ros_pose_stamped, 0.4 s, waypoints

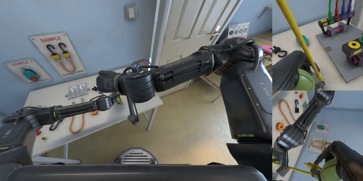R 384 106 1102, 79 5 -61, -7 100 0, 3, tips 17 33 125, 16 59 126, 7 45 63, -10 43 56, -22 42 51. L 471 112 823, 12 -39 -91, -94 -35 2, 14, tips 15 -26 124, 15 -67 125, 6 -44 74, -10 -40 66, -21 -39 60. Base. Head 0 50. Camera 100 1 1392, 64 0 -77, 0 -100 0
right_pose: {position: {x: 0.3836, y: 0.1063, z: 1.1024}, orientation: {x: -0.031, y: 0.897, z: 0.013, w: 0.440}}
right_gripper: {position: 0.0033}
right_thumb: {thumb_x: 0.0172, thumb_y: 0.0335, thumb_z: 0.1248}
right_index: {index_x: 0.0157, index_y: 0.0587, index_z: 0.1257}
right_middle: {middle_x: 0.0066, middle_y: 0.0448, middle_z: 0.0627}
right_ring: {ring_x: -0.0102, ring_y: 0.0425, ring_z: 0.0558}
right_little: {little_x: -0.0218, little_y: 0.0418, little_z: 0.0508}
left_pose: {position: {x: 0.4708, y: 0.1125, z: 0.8229}, orientation: {x: 0.805, y: -0.555, z: 0.166, w: 0.129}}
left_gripper: {position: 0.0145}
left_thumb: {thumb_x: 0.0147, thumb_y: -0.0260, thumb_z: 0.1240}
left_index: {index_x: 0.0150, index_y: -0.0673, index_z: 0.1253}
left_middle: {middle_x: 0.0065, middle_y: -0.0436, middle_z: 0.0743}
left_ring: {ring_x: -0.0097, ring_y: -0.0401, ring_z: 0.0663}
left_little: {little_x: -0.0214, little_y: -0.0394, little_z: 0.0597}
base: {forward: 0.0000, left: 0.0000, turn_left: 0.000}
head: {pan: 0.000, tilt: 0.874}

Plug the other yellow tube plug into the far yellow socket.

right_pose: {position: {x: 0.3833, y: 0.1066, z: 1.1025}, orientation: {x: -0.032, y: 0.897, z: 0.013, w: 0.441}}
right_gripper: {position: 0.0000}
right_thumb: {thumb_x: 0.0178, thumb_y: 0.0455, thumb_z: 0.1213}
right_index: {index_x: 0.0178, index_y: 0.0462, index_z: 0.1215}
right_middle: {middle_x: 0.0066, middle_y: 0.0441, middle_z: 0.0632}
right_ring: {ring_x: -0.0105, ring_y: 0.0425, ring_z: 0.0558}
right_little: {little_x: -0.0213, little_y: 0.0417, little_z: 0.0510}
left_pose: {position: {x: 0.4703, y: 0.1136, z: 0.8237}, orientation: {x: 0.805, y: -0.555, z: 0.166, w: 0.129}}
left_gripper: {position: 0.0086}
left_thumb: {thumb_x: 0.0147, thumb_y: -0.0299, thumb_z: 0.1240}
left_index: {index_x: 0.0150, index_y: -0.0624, index_z: 0.1253}
left_middle: {middle_x: 0.0064, middle_y: -0.0436, middle_z: 0.0745}
left_ring: {ring_x: -0.0097, ring_y: -0.0401, ring_z: 0.0664}
left_little: {little_x: -0.0212, little_y: -0.0394, little_z: 0.0598}
base: {forward: -0.0001, left: 0.0000, turn_left: 0.000}
